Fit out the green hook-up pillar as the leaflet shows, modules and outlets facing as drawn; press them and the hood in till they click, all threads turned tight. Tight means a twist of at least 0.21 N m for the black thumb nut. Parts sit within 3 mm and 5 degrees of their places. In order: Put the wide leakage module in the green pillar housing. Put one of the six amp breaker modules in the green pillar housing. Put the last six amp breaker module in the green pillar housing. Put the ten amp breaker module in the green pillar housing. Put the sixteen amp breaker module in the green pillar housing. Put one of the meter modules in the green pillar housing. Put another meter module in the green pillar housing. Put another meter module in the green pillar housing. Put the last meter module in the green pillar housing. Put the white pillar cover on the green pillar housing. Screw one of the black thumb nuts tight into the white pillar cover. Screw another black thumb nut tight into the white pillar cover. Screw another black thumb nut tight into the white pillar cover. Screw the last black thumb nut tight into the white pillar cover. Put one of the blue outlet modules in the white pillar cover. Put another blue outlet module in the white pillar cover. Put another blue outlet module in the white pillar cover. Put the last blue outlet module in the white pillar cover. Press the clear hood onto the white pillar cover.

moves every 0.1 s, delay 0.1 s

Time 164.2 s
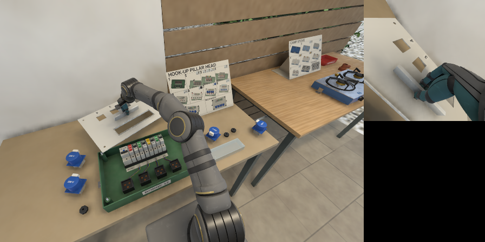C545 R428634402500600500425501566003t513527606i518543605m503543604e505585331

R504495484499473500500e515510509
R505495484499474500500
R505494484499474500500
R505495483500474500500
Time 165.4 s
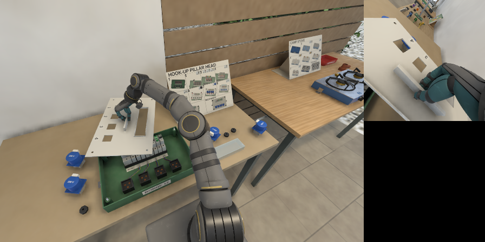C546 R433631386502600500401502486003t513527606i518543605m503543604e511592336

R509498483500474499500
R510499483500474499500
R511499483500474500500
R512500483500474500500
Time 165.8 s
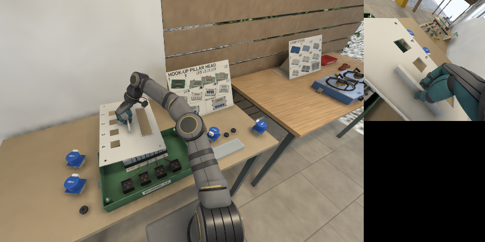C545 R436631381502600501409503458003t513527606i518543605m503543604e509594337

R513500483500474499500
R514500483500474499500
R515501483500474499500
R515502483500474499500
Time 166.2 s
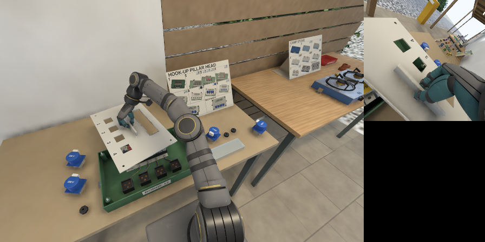C545 R440632376502600502425503434003t513527606i518543605m503543604e508595337

R516502483500474499500
R516502482500474500500
R517501481500474500500
R517501481500474500500e509499502
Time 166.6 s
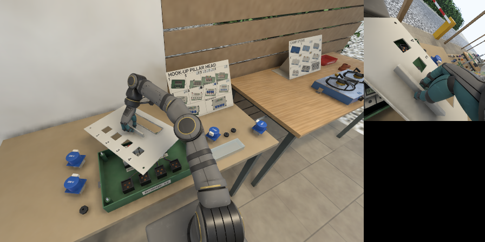C545 R444633371502600503447504415003t513527606i518543605m503543604e508595337

R517501480501474499500
R517501480501474499500
R517501479501474500500
R517500478500474500500
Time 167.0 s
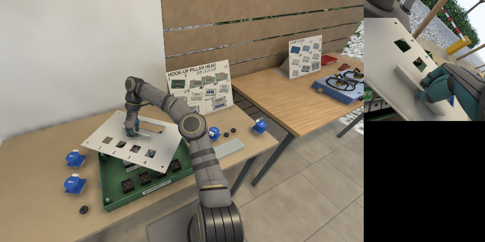C545 R449634365501600505473505404003t513527606i518543605m503543604e511594337

R517500477500474500500
R517500476500474500500
R517500475501474500500
R517499474501474500500
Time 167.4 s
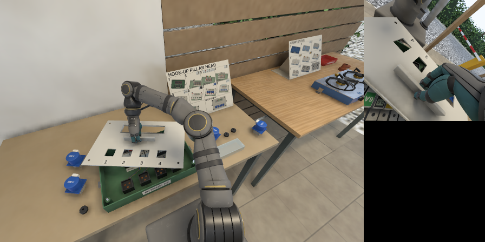C545 R455635357500600505502505400003t513527606i518543605m503543604e516592337

R517500474501474500500
R517504474500475500500e512487495
R516508477500477500500e511489495
R512508483500484500500
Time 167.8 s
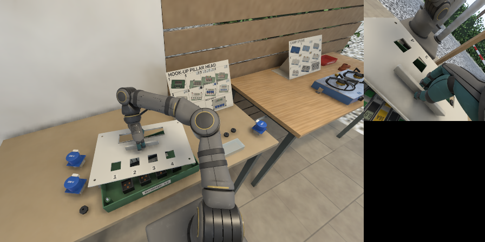C545 R460636349498600507530507405003t513527606i518543605m503543604e520588336

hold
hold
hold
hold
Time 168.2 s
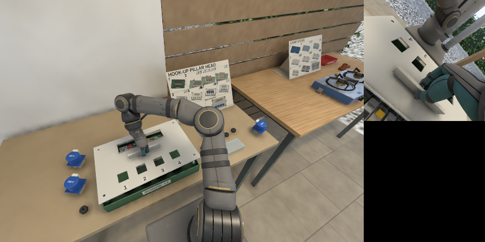C545 R463638345497600506543507410003t512527606i518543604m503544604e522586335

hold
hold
hold
R500499500
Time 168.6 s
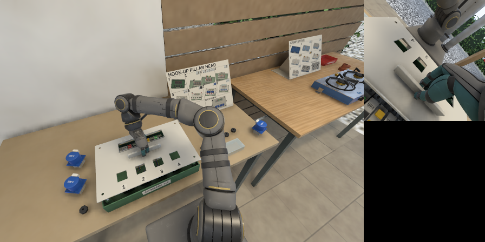C545 R463638345497600506543507410003t512527606i518543605m503543604e522586335

hold
hold
R500501500
R500504500501500501500
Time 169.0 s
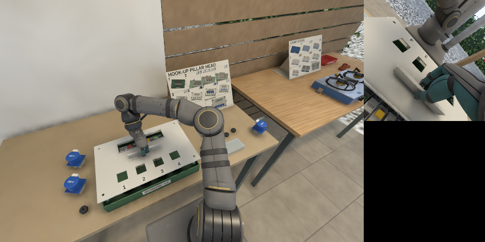C545 R463638345497600506543507410003t512527606i518543605m503543604e522586335

R501506499502500502500
R501506499
R501504499501500502500
hold
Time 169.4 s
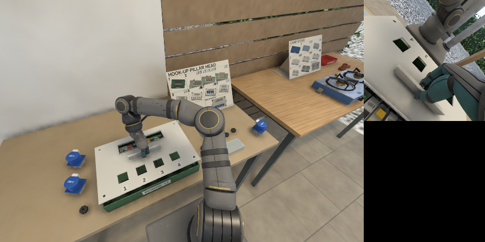C545 R462640345496600508543509410003t512527606i518543605m503544604e523586335

hold
hold
hold
hold
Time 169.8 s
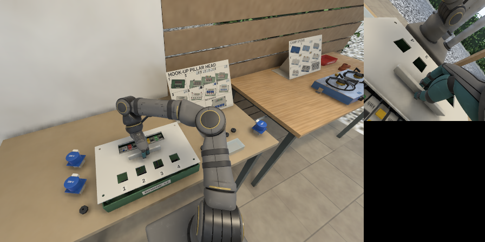C545 R462641345495600508543509410003t512527606i518543605m503543604e524586335

R500498501501499500500
hold
hold
R501498500501499500500
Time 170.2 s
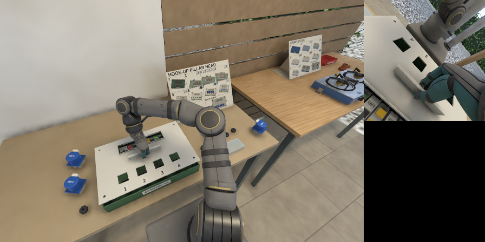C545 R462641345495600508543510410003t512527606i518543605m503543604e523586335

hold
hold
R501498500500499500500
hold
